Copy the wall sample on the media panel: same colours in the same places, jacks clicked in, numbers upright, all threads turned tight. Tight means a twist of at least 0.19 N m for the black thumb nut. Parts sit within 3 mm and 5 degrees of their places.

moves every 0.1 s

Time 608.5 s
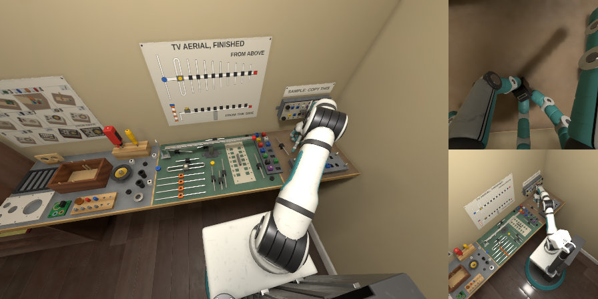C550 R621682418500600500438500579022t500481646i611464631m510516646r490516646l390464632e576579336

R500497499t500536471i494502505m482473477r518473476l507502506
R500490499t500537469i494502505m486471477r514471477l507502506
R499480499t500537468i494502505m488471478r512471478l507502505
R500468497i494502505m489471478
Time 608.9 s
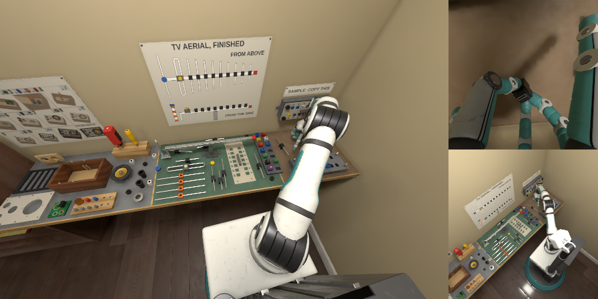C550 R621676418500600500438500579018t500482645i604466637m506516644r494516644l398467638e576577335

R503461493500501500500i494502504m489470478r511470478l503501502
R511467479500507500500i494502504m490470478l505502503
R519479465500514500500r510470478l506502504
R525490456500518500500t500537467i495502503m491470478
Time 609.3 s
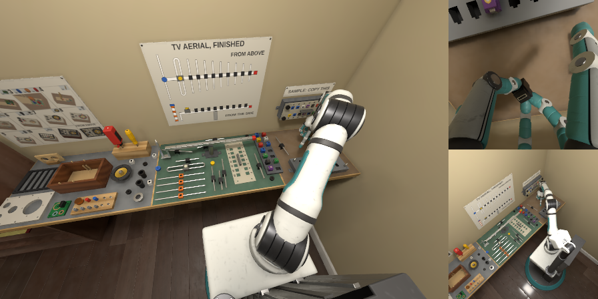C550 R628665408500600501450500587018t500482645i597468641m506516644r494516644l403469642e576567328

R527496453500518500500r509469478l504501502
R527499452500518500500
R526500454500518500500t500537468i497501501m492469479r508469479
R523503458499516500500l502501501
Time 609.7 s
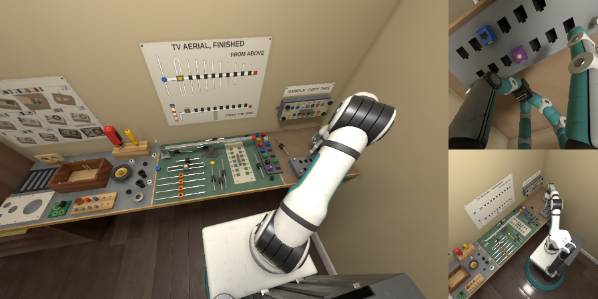C550 R639665388500600501475499597018t500482645i593470644m506516644r493516644l407469643e579559318

R519506465499513500500i497501501m493469479l503501501
R511511480500507500500i497501501m494469479r507469479
R504513493500502500500l503501501
R500509498
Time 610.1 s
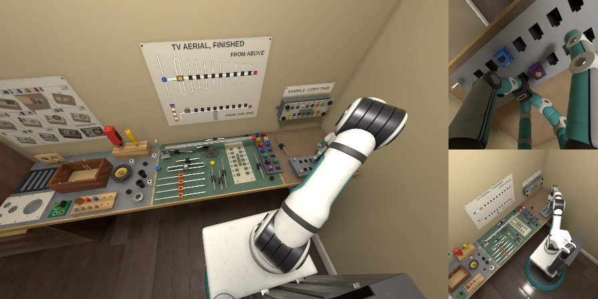C550 R643670381500600500484500599018t500482645i590471645m506515644r494515644l410471645e582559315

R499503499t500537467m495469479r505469479
Rm496469480
hold
R499499499m497469480r504469480
